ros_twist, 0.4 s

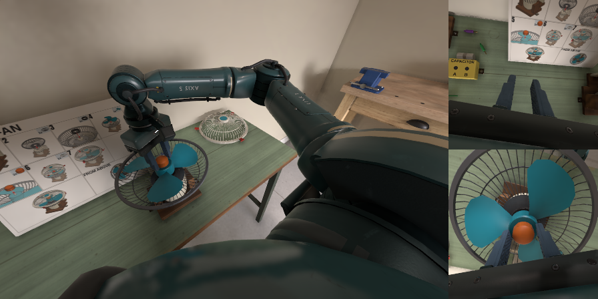R 438 -96 185, 0 -1 -100, -46 89 -1, 43. L 484 296 267, 54 -8 -84, -14 -99 0, 27. Base. Head -38 43. Camera 94 -51 506, 57 -45 -69, -62 -78 0

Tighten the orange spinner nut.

right_twist: {linear: {x: 0.000, y: 0.000, z: 0.000}, angular: {x: -0.01, y: -0.01, z: 0.17}}
right_gripper: {position: 0.043}
left_twist: {linear: {x: 0.000, y: 0.000, z: 0.000}, angular: {x: 0.00, y: 0.00, z: 0.00}}
left_gripper: {position: 0.027}
cmd_vel: {linear: {x: 0.000, y: 0.000}, angular: {z: 0.000}}
head: {pan: 0.00, tilt: 0.00}
